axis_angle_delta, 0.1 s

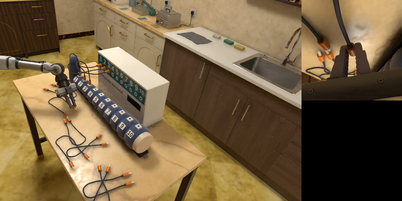R 664 33 844, 8 -52 -85, 99 14 1, 14. Base. Camera 281 -960 1687, 58 56 -59, 75 -64 13

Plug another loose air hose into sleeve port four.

position: 0.3 0.0 4.2; rotation: 0.96 -0.22 -0.18 13.6; gripper: 0.0
base: 0.0 0.0 0.0
